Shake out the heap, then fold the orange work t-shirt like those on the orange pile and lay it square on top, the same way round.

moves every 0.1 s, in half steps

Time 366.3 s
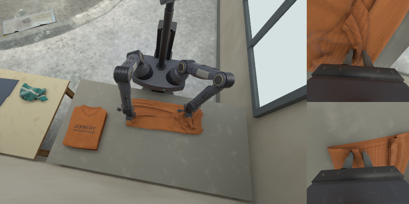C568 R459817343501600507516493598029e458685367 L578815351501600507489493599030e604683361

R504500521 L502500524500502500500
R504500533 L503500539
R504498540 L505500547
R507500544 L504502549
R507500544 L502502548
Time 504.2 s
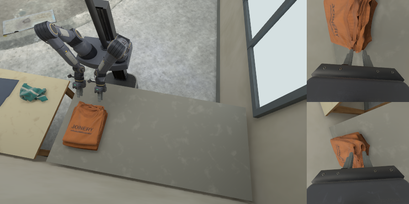C568 R354787375486573433519568571028e344669428 L397786366488574433513568572028e447678407

R507484483520514486500 L502484485524482507500
R507488481522514487500 L502486480524482507500
R506490478520514486500 L501490479522484506500
R504492477517514487500e518496508 L501494479522484506500
R504494474515512486500e483504493 L499494478522484506500
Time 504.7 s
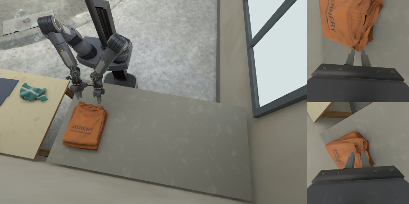C568 R355784369488585449536552578020e349665434 L397784361493585448497552586020e447673411

R500496477517512487500e447510480 L497496477520486505500
R497498473519512488500e422520470 L496498475520484505500
R498502468522514487500 L498500468525480505500
R496504460523518488500 L496504460526478504500
R494508452523520488500 L493508449526478504500
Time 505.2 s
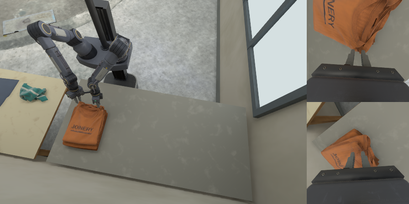C568 R355784361493594465550533580020e333671427 L397784353496594465481533592020e450679406

R491512444523520488500 L491512441527478502500
R488518437524518491500 L488516437525478501500
R489522440524518491500 L489522440525478501500
R489526444522520490500 L489526444522478502500
R492534455520522493500 L492536455522478502500
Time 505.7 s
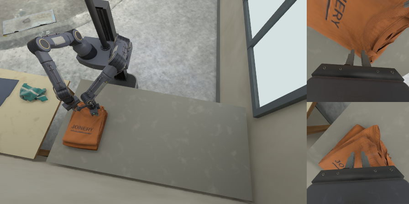C568 R352789345498599488566511574020e327688413 L394789337499599488462511592020e445696395

R494546466519522495500 L494546466519478500500
R496548479515518495500 L498548480514480499500
R497542489509512496500 L497542489510486499500
R499526497504506500500 L498526496505492499500
hold
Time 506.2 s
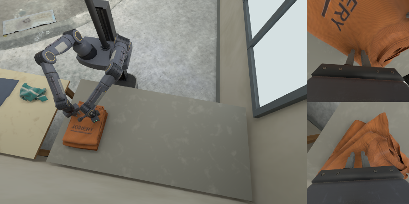C568 R351800339500600500576500565020e329702405 L393800331500600501449500586020e437711389

hold
hold
hold
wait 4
R502500508 L502498508
R504500514 L502498515
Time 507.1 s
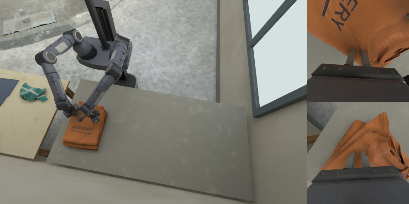C568 R351800340500600500576500565020e329702405 L393800332500600500449500586020e438711389

R506500522 L504500521
R505498526 L504500525
R506500529 L506500529
R506500529 L505500531
R506500529 L505500531
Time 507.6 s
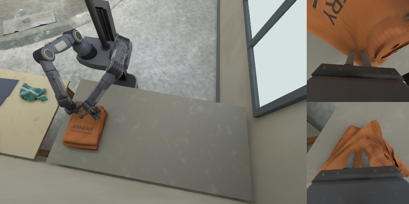C568 R353800346499600500576501565020e329698407 L394800338500600500449500586020e441706390

R506500529 L506500529
R504500528501500498500 L507500527
R503500530 L507500527
R502502532 L508500530
R503500530 L509500528
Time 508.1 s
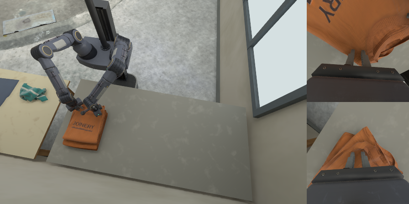C568 R354801353500600500576500565019e328693409 L395800344500600500449500586020e444702392

R501500531 L509500528
R499500530 L509500528
R499500530 L509500528
R499502530 L510500527
R499502530 L511500528e519494504
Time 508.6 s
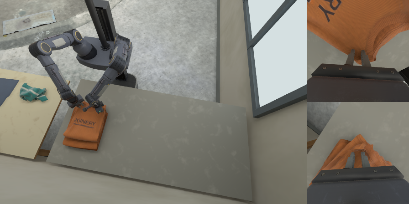C568 R354801360500600500576500565019e327690412 L398801351500600500449500586020e446697394

R499502530 L511502528e519494504
R499502530 L511502528e513492505
R496500530 L512502526
R496500530 L512500526
R496500530 L512500526
